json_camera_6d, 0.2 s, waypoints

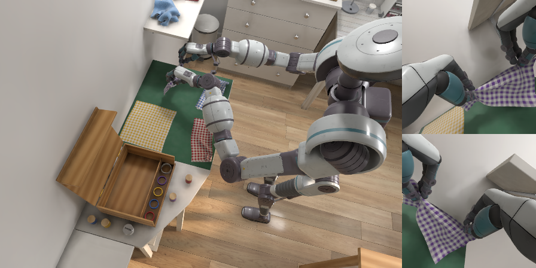R -107 -427 1602, -59 32 74, -79 -41 -45, 0, tips 22 48 154, 30 65 155, 6 61 155. L -151 -292 1522, -55 20 81, 73 58 36, 0, tips 21 -46 153, 31 -65 155, 5 -68 154. Base. Camera 1328, 9 -48 -87
{"right": {"position": [-0.107, -0.427, 1.602], "rotation": [-0.158, 0.851, -0.500, -0.789, -0.414, -0.454], "gripper": 0.000, "thumb": [0.022, 0.048, 0.154], "index": [0.030, 0.065, 0.155], "middle": [0.006, 0.061, 0.155]}, "left": {"position": [-0.151, -0.292, 1.522], "rotation": [0.398, -0.789, 0.469, 0.732, 0.581, 0.356], "gripper": 0.000, "thumb": [0.021, -0.046, 0.153], "index": [0.031, -0.065, 0.155], "middle": [0.005, -0.068, 0.154]}, "base": [0.000, 0.000, 0.000]}

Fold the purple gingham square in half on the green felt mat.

{"right": {"position": [-0.116, -0.428, 1.605], "rotation": [-0.158, 0.851, -0.500, -0.790, -0.414, -0.453], "gripper": 0.000, "thumb": [0.023, 0.059, 0.150], "index": [0.029, 0.058, 0.152], "middle": [0.006, 0.058, 0.153]}, "left": {"position": [-0.160, -0.294, 1.526], "rotation": [0.398, -0.789, 0.468, 0.732, 0.581, 0.356], "gripper": 0.000, "thumb": [0.022, -0.056, 0.151], "index": [0.029, -0.058, 0.153], "middle": [0.006, -0.066, 0.153]}, "base": [0.000, 0.000, 0.000]}
